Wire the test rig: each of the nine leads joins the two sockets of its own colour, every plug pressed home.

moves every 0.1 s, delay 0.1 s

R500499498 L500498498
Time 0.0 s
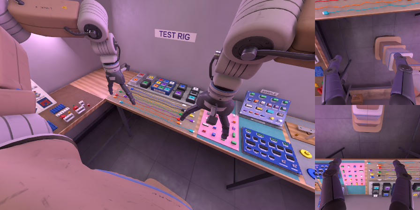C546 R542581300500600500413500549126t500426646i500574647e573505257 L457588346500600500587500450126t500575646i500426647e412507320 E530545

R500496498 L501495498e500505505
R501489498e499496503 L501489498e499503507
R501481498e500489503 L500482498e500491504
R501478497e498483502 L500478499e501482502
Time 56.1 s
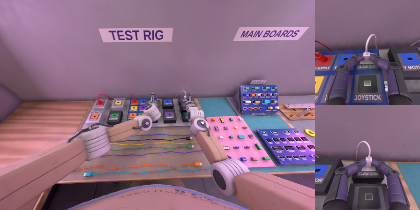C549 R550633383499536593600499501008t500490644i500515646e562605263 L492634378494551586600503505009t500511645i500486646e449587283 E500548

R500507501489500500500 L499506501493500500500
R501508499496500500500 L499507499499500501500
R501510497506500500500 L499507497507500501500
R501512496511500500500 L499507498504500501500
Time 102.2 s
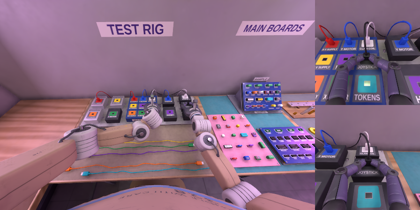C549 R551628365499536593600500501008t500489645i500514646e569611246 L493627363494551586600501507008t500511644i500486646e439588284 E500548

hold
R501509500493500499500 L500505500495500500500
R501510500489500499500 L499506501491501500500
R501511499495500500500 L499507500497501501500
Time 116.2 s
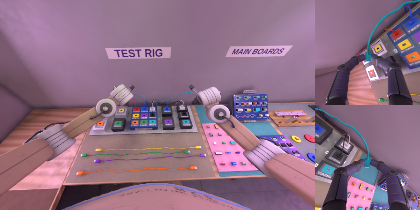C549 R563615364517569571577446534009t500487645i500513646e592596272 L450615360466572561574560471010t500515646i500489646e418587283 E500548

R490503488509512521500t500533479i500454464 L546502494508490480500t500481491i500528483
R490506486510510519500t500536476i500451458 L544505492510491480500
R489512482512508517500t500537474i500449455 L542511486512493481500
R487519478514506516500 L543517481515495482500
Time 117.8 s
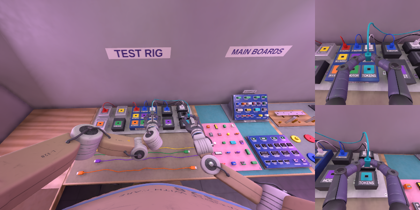C549 R552639347499532595600499501009t500486646i500513646e592609242 L492638348492546589600502508010t500515646i500489646e440588283 E500548

R499497500 L498498498
hold
R499497500 L498498498
hold
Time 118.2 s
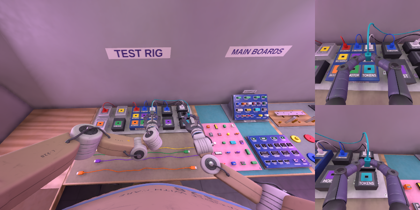C549 R552638348499532595600499501009t500486646i500513646e592609242 L492638347492546589600502508010t500515646i500489646e440588284 E500548

hold
hold
R499501499e493505495 L500501499e502508495
R499507499e479517482 L500508499e504519490
R499514498e469526474 L499515498e503524493
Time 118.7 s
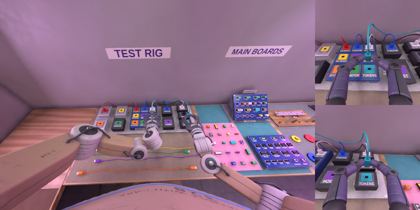C549 R552638348499532595600499502009t500486646i500513646e588611239 L492638347492546589600502508010t500515646i500489646e440591282 E500548

R500519498e466528475 L499519498e501524497
R500518499e467525481 L499517499e500521500
R499514499e468518485 L499513499e500516501
Re472508489
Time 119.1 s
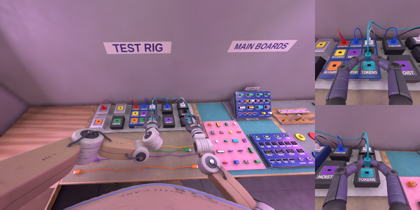C549 R552638348499533594600499501009t500486646i500513646e574613229 L492638347492546589600502508010t500515646i500489646e441591281 E500548

R500499498
hold
hold
hold
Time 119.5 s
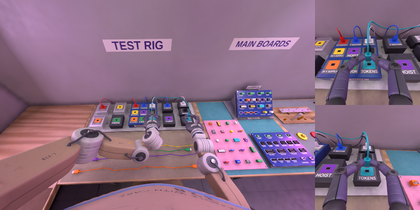C549 R552638347499532595600499501009t500486646i500513646e570613227 L492637347492546589600502508010t500515646i500489646e441590281 E500548

R500503499 L499504499501502499500
R501507499501500501500 L499508499501504498500
R501508499 L499509499
R500508499 L500509498500502500500
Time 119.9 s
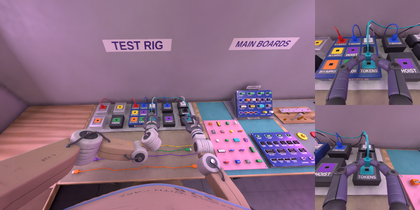C549 R552640347499532595600499501009t500486646i500513646e571613227 L492639347495545589600500505010t500515646i500489646e439592280 E500548

R500507499 L500508499
R500508499 L499507499
R500507499 L499506499
R500506499 L500506498
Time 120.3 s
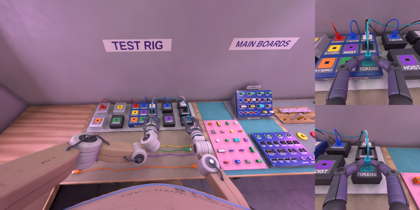C549 R553643347499531595600500501009t500486646i500513646e571613228 L492644347497545589600500503010t500515646i500489646e439594278 E500548

R500505499t500524488i500467480 L499505499t500476488i500533479
Rt500528485i500463476 Lt500472485i500538474
R500504500t500531481i500458470 L499503500t500469482i500542469
Rt500534478i500455464 Lt500466478i500545463
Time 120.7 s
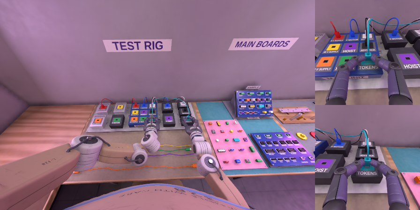C549 R552644348499531595600500502009t500487646i500512645e571613229 L493645348497545589600500503009t500515646i500489645e440595278 E500548

R501504500497500500500t500538473i500450456 L499503500498500500500t500461473i500550454
R501504502490500500500 L499503502491499500500
R501505504485500499500 L499503504485500500500t500462474
R500506502493500499500 L499504502493500500500i500550455
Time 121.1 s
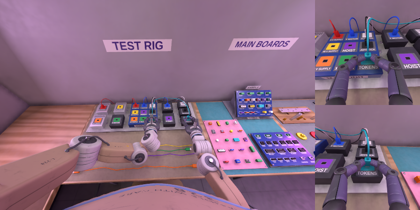C549 R552645349498538592600500502008t500488645i500513645e570613232 L493645349497552585600500504009t500514645i500489645e437595278 E500548

R501508497505500500500 L498505498506500501500
R501510495511500500500 L499505496512500501500e514506490
R501510495510500500500 L499505496512500501500
R501509498501500500500 L499504498503500501500
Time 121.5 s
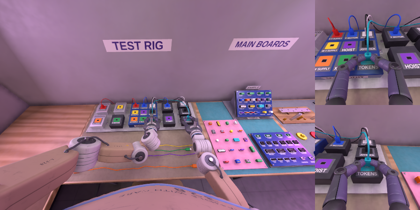C549 R552645349498532595600500502008t500488645i500513645e570613230 L493646348497547588600500504009t500514645i500489645e440596276 E500548

R501507501490500500500 L499503500492500500500
R500506502486500499500 L499502501487500500500
R500506503488500499500 L499502502489500500500
R501507501496500500500 L499503501497500501500
